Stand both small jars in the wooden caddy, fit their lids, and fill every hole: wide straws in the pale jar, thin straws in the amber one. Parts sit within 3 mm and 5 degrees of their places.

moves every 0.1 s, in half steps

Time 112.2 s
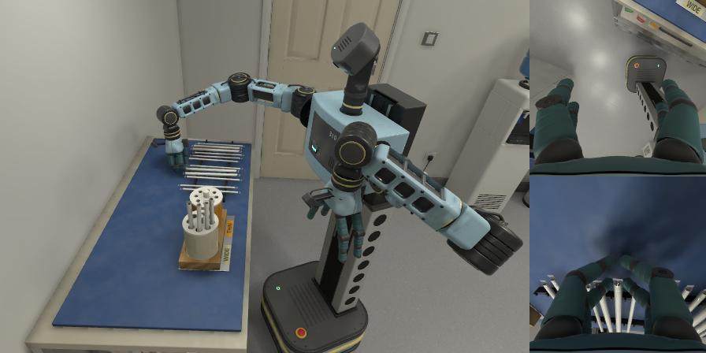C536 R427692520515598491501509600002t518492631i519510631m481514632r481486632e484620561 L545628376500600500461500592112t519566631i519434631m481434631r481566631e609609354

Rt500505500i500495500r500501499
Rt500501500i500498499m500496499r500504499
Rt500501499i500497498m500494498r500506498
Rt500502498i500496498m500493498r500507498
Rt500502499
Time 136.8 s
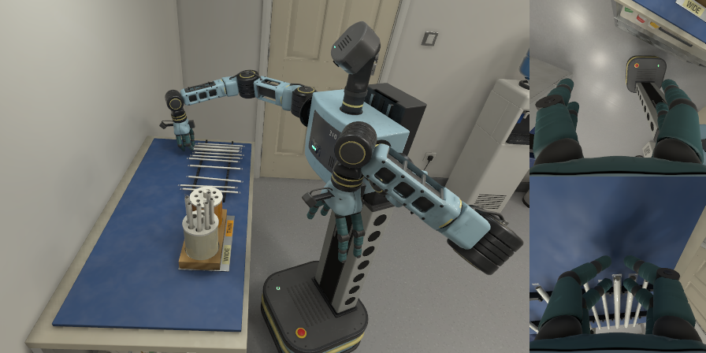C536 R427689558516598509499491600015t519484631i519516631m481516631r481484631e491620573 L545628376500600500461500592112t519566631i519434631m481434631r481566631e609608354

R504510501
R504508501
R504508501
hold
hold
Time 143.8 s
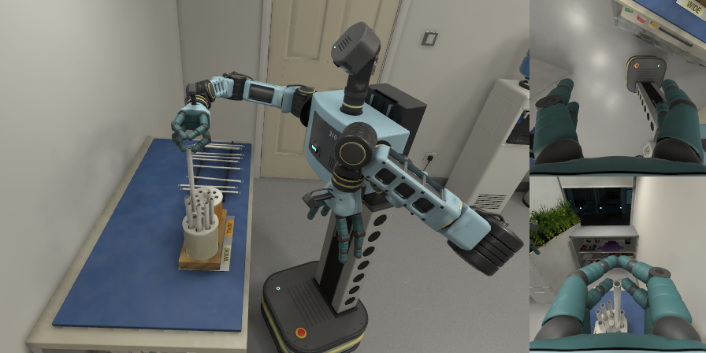C536 R459603421500516401400500500000t518494631i519507631m481512631r481486631e478614547 L545628375500600500461500592112t519566631i519434631m481434631r481566631e609609354

R501502501
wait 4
R501500504
hold
hold
hold
R500498506
R500496508500500503500
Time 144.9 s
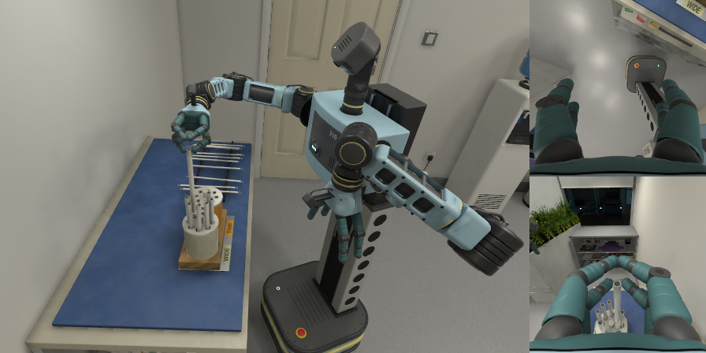C536 R459603421500516401400500500000t518494631i519507631m481512631r481486631e478614547 L545628375500600500461500592112t519566631i519434631m481434631r481566631e609609354

hold
hold
hold
hold
R501500501497500500500
hold
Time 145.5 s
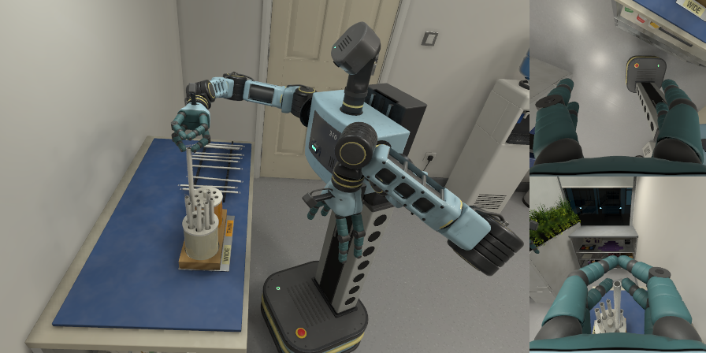C536 R459603422500516401400499500000t518494631i519507631m481512631r481486631e478615547 L545628375500600500461500592112t519566631i519434631m481434631r481566631e609609354

R501500499494500500500
hold
hold
R501500501497502500500
hold
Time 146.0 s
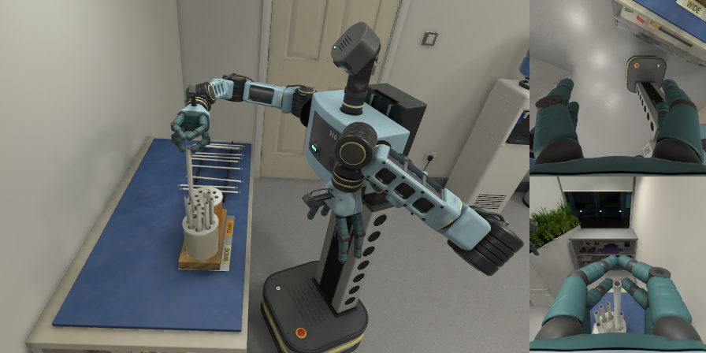C536 R459603421500513401400499500000t518494631i519507631m481512631r481486631e478616547 L545628375500600500461500592112t519566631i519434631m481434631r481566631e609609354

hold
hold
R501500504500498500500
R500504508499498499500
R500508508
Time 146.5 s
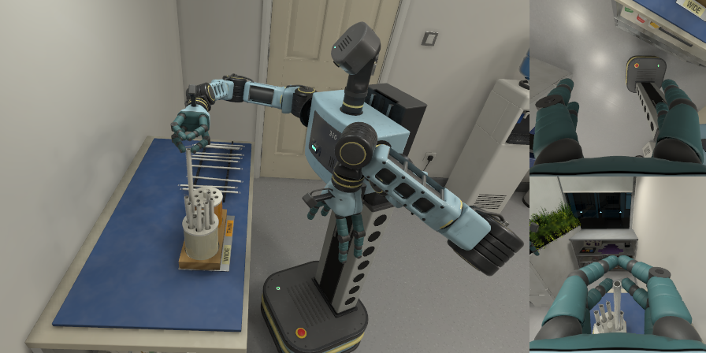C536 R459604422500513401400500500000t518494631i519507631m481512631r481486631e478616547 L545628375500600500461500592112t519566631i519434631m481434631r481566631e609609354

R500512506
R503518503
R503526500
R503540500
R501556501
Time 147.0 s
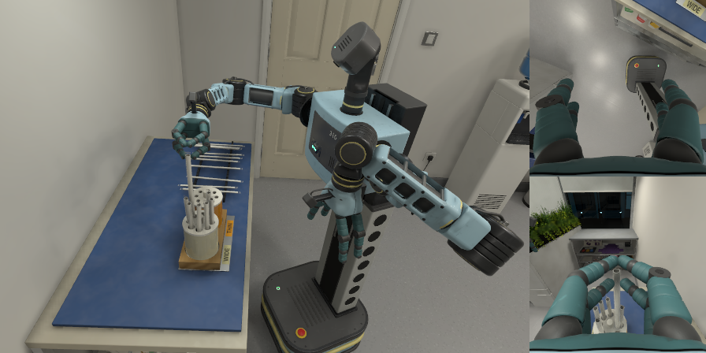C536 R459610422500512401400500500000t518494631i519507631m481510631r481488630e478619548 L545628375500600500461500592112t519566631i519434631m481434631r481566631e609609354

R501578501
R503592503
R503600503
R503596503r500501500
R501580501e510548498
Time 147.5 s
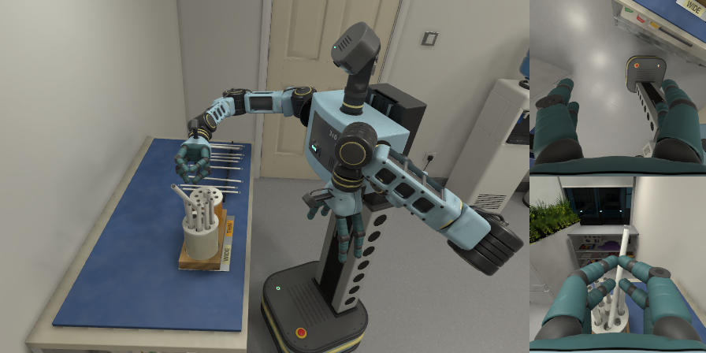C536 R459629422500512401400500500000t518494631i519507631m481509630r481490630e479630549 L545628375500600500461500592112t519566631i519434631m481434631r481566631e609609354

R501562501e508538497
R501536501e504520496
Re501510496
Ri500497499
hold
R503498503
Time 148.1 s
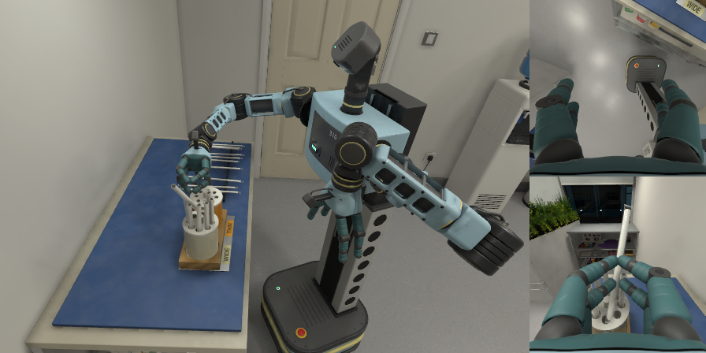C536 R459636421500513401400500500000t518494631i519507631m481509630r481490630e481635549 L545628375500600500461500592112t519566631i519434631m481434631r481566631e609608354

R503494503
R503476506t500499500i500500499m500501500r500498500
R499462513501502499500t500494501i500505500m500505501r500496501
R490470545513508490500t500491500i500509500m500507501r500494501
R480494581525518483500t500492500m500507501
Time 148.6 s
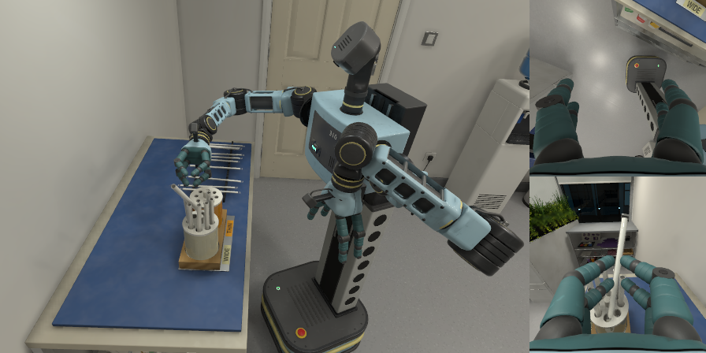C536 R458631425498516401400503502009t519487631i519513631m481513631r481486631e480631551 L545628375500600500461500592112t519566631i519434631m481434631r481566631e609608354

R471516614536524474500t500495500m500504500e527420584
R467530629540528469500e539434587
R465536638543530467500e544452581
R465540638545530465500e550468573
R463542637545530465500e546478561
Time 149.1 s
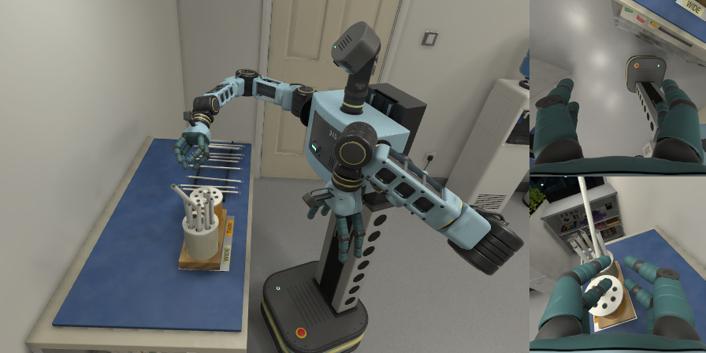C536 R451639453486546412406522527016t519484631i519516631m481516631r481484631e489618570 L545628376500600500461500592112t519566631i519434631m481434631r481566631e609608354

R463542637546530467500e541482547
R465544638546532467500
R466546636545532468500
R466550636543534467500
R464552635542536468500
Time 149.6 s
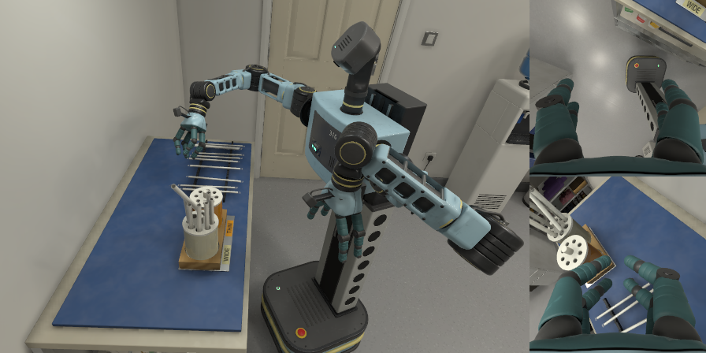C536 R443650483482574435423531556016t519484631i519516631m481516631r481484631e497616579 L545628376500600500461500592112t519566631i519434631m481434631r481566631e609608354

R466554634542536468500
R467556632542536468500
R467558635542536468500
R467560635542536468500
R469560636542536468500
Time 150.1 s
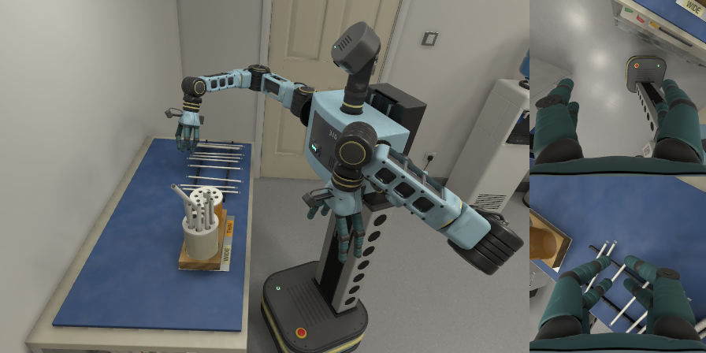C536 R436662512489592463449526582016t519484631i519516631m481516631r481484631e500616582 L545628376500600500461500592112t519566631i519434631m481434631r481566631e609608354

R472562636540536469500
R473562635540536472500e486500486
R474562633543536475500e483498483 Le500498500
R476562632546536478500
R477560631548536479500
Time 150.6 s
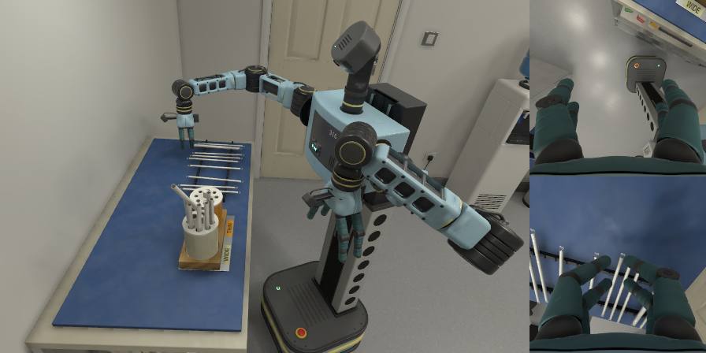C536 R430676542503600494477507597016t519484631i519516631m481516631r481484631e498617580 L545628376500600500461500592112t519566631i519434631m481434631r481566631e610608354

R480556622545536482500
R482550611541532484500
R488540588531524488500
R491528564522516491500
R496516535
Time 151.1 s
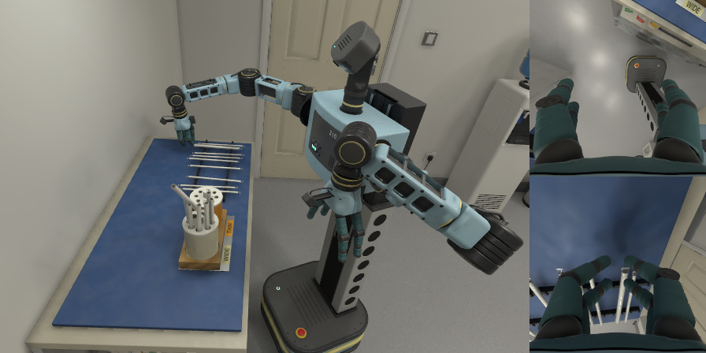C536 R427685563515598515496485599016t519484631i519516631m481516631r481484631e493619574 L545628376500600500461500592112t519566631i519434631m481434631r481566631e609608354

R502508516507504498500
hold
R503500500
hold
hold
R501506504507502501500
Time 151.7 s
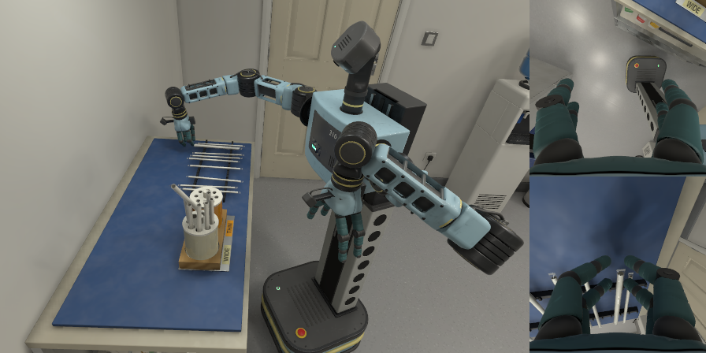C536 R427686564515597517497483599016t519484631i519516631m481516631r481484631e492619573 L545628376500600500461500592112t519566631i519434631m481434631r481566631e609608354

R503514508514504500500
R504518510514504500500
R504518507511504500500
R503514506
R504512504
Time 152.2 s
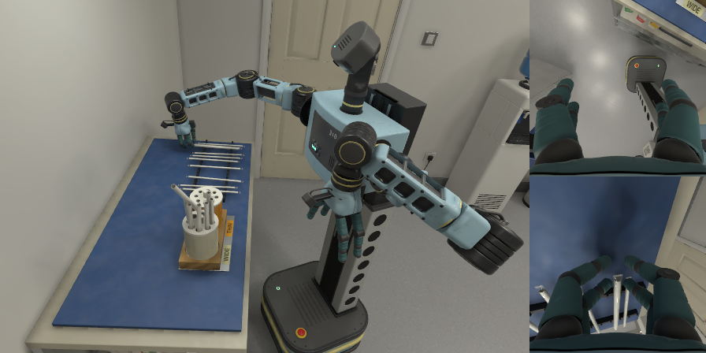C536 R427690566516596525500475597016t519484631i519516631m481516631r481484631e491620572 L545628376500600500461500592112t519566631i519434631m481434631r481566631e609608354

R504512504
R504512504
hold
hold
hold
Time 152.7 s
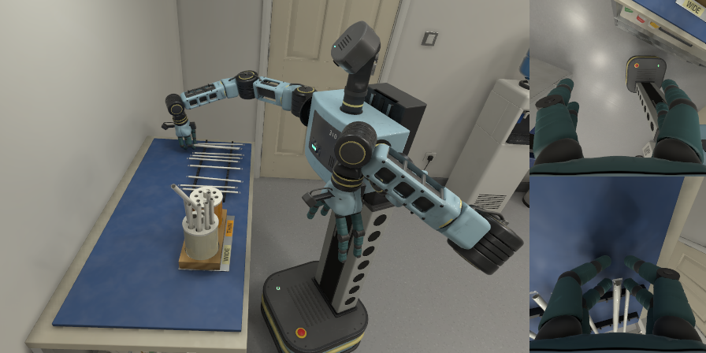C536 R428692566516596525500475597016t519484631i519516631m481516631r481484631e491621572 L545628376500600500461500592112t519566631i519434631m481434631r481566631e609608354

hold
hold
hold
R504498499
hold
hold
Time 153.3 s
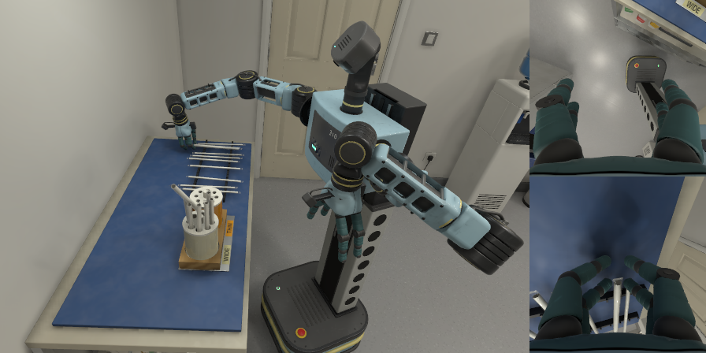C536 R428692566516596525500475597016t519484631i519516631m481516631r481484631e491621572 L545628376500600500461500592112t519566631i519434631m481434631r481566631e609608354

hold
hold
hold
hold
R501500499
hold
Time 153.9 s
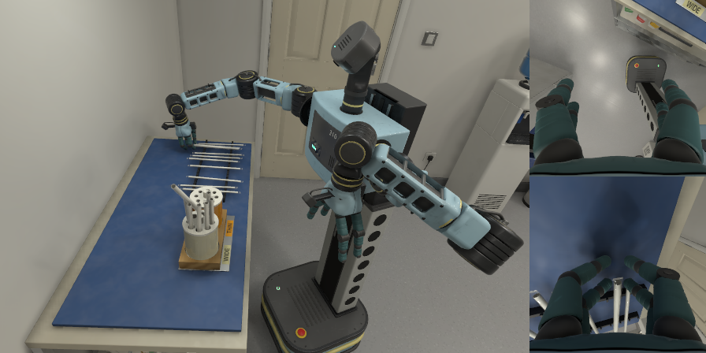C536 R428692566516596525500475597016t519484631i519516631m481516631r481484631e491621572 L545628376500600500461500592112t519566631i519434631m481434631r481566631e609608354

hold
hold
hold
hold
hold
hold
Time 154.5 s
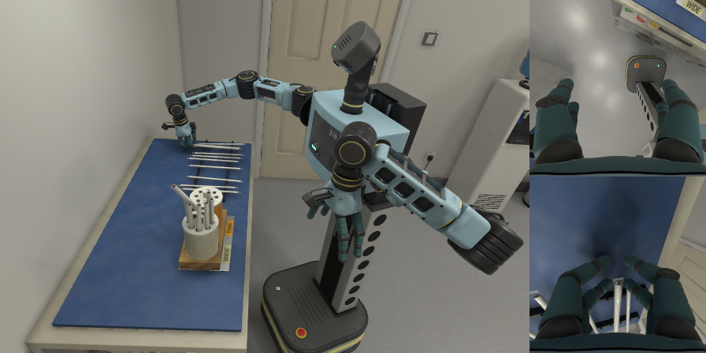C536 R428692566516596525500475597016t519484631i519516631m481516631r481484631e491621572 L545628376500600500461500592112t519566631i519434631m481434631r481566631e609608354

Rt500505500i500495500m500495500r500505500
hold
Rt500506500i500495500r500505500
Rt500506500i500495500m500501500r500501500
Rt500506500i500495500m500501500
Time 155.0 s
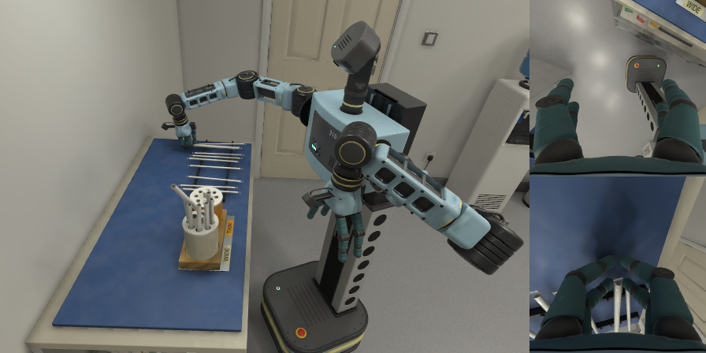C536 R428692566516596525500475597002t518492631i519510631m481514631r481487632e491621572 L545628376500600500461500592112t519566631i519434631m481434631r481566631e609608354

Rt500505500i500495500
Ri500495500m500499500
Rt500502498i500497498m500495498r500505498
Rt500502498
Rt500503498i500497498m500494498r500506498
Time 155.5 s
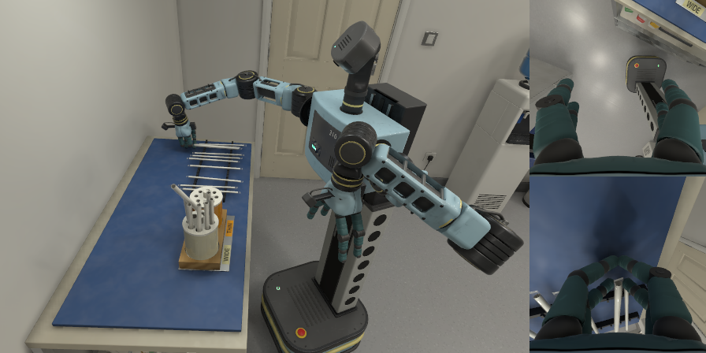C536 R428692566516596525500475597000t518494631i519508631m481514631r481488631e491621572 L545628376500600500461500592112t519566631i519434631m481434631r481566631e609608354

Rm500495499
Rt500503500
R501488499r500505499
R500466494i500496499
R501440476497494503500e504478507
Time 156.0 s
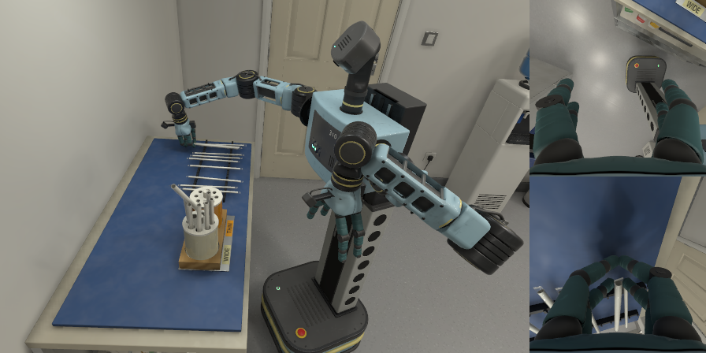C536 R428689565516596525500475597000t518495631i519508631m481514632r481488632e491620572 L545628376500600500461500592112t519566631i519434631m481434631r481566631e609608354

R503418445490482513500e516472521
R507404412482468522500e527472529
R512396392476460527500e529478531
R512392384472456529500e526480525
R510392380472456529500
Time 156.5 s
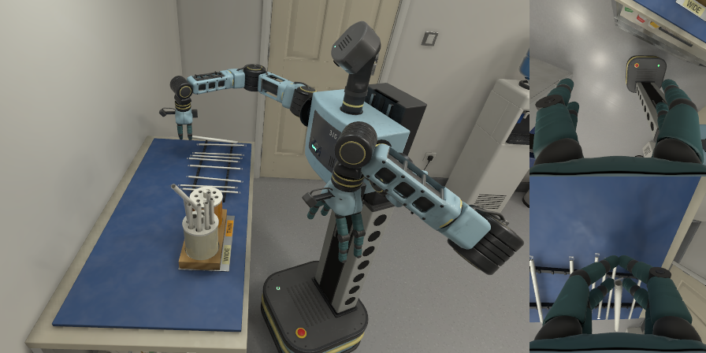C536 R428668545494599512478487597000t518495631i519508631m481514632r481488632e496615578 L545628376500600500461500592112t519566631i519434631m481434631r481566631e609608354

R512392378472456529500
R510394377471456530500
R513394377471454530500
R515392378470452532500
R516392379470452532500
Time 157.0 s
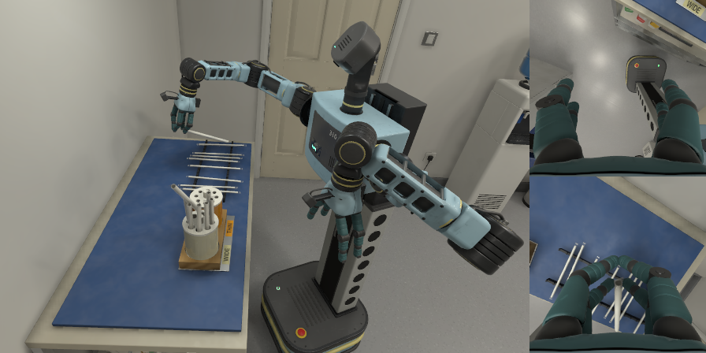C536 R429645518471595486449497586000t518495631i519508631m481514632r481488632e497612579 L545628376500600500461500592112t519566631i519434631m481434631r481566631e609608354

R519392379470454532500
R520394381469458529500
R523394381468462528500e484474479
R526392381468466525500
R530392382467468523500
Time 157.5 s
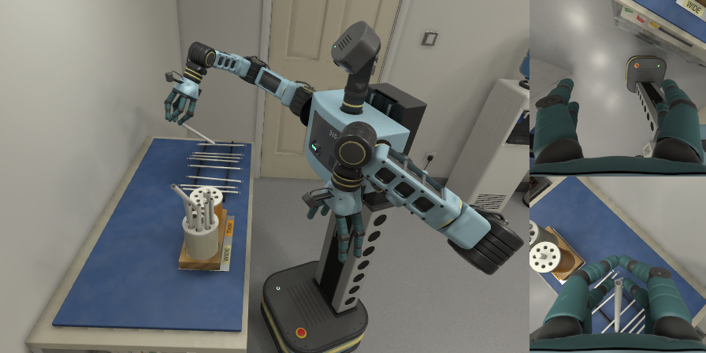C536 R433622492460581457427500568000t518495631i519508631m481514632r481488632e494607575 L545628376500600500461500592112t519566631i519434631m481434631r481566631e609608354

R534392383465466525500i500497498
R539396382464464526500
R541402379462464528500
R547414376460462528500t500502499e480488466
R554428372458460526500i500496499e478494465
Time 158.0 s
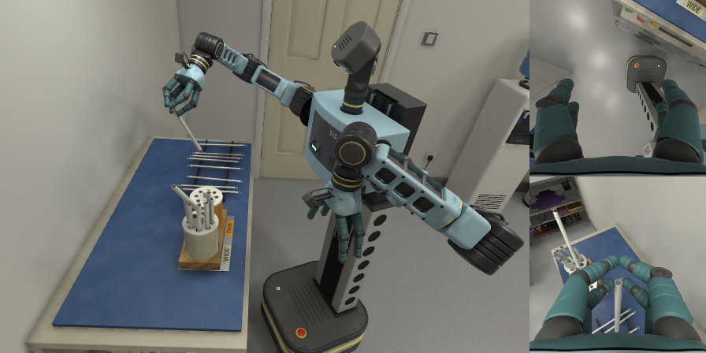C536 R441601465462559429411499546000t518495631i519508631m481514632r481488632e489603568 L545628376500600500461500592112t519566631i519434631m481434631r481566631e609608354

R562448366457456519500e474502458
R571472363456454514500
R578500364455452509500
R579520371456454508500
R577532382458456506500
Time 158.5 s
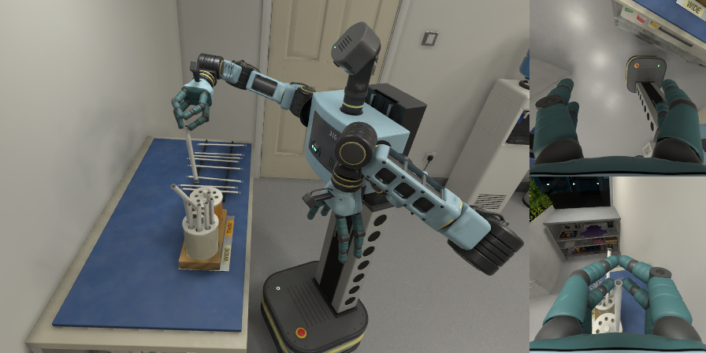C536 R457597435485530406401499515000t518495631i519508631m481514632r481488632e483607558 L545628375500600500461500592112t519566631i519434631m481434631r481566631e609608354

R567534404465462505500e472554448
R548536433475474503500
R528528463484484502500
R512518484
hold
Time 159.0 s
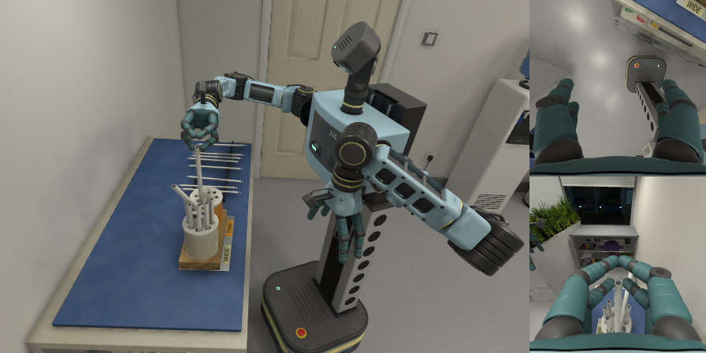C536 R465603423500516401400498500000t518495631i519508631m481514632r481488632e479615550 L545628375500600500461500592112t519566631i519434631m481434631r481566631e609608354

hold
hold
hold
hold
R503500503
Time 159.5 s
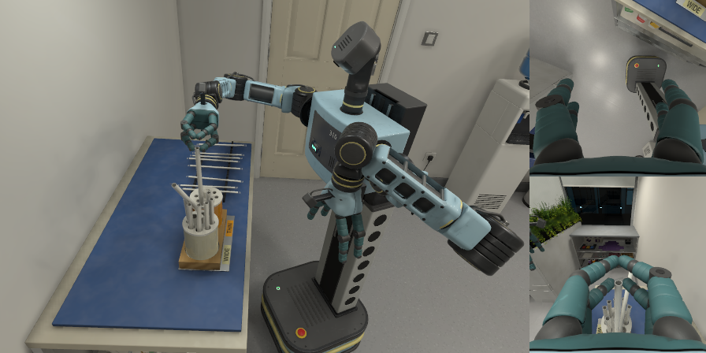C536 R465603423500516401400498499000t518495631i519508631m481514632r481488632e478615550 L545628375500600500461500592112t519566631i519434631m481434631r481566631e609608354

hold
R501500504
hold
hold
Ri500497499
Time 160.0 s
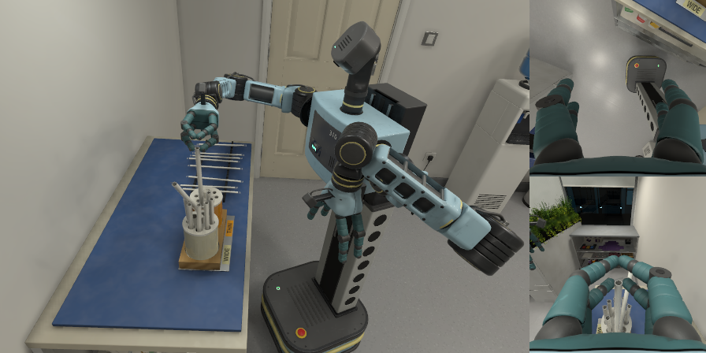C536 R465603423500516401400498499000t518495631i519508631m481514632r481488632e478616550 L545628375500600500461500592112t519566631i519434631m481434631r481566631e609608354

hold
R503498503
R506498506499500501500
hold
R506498506
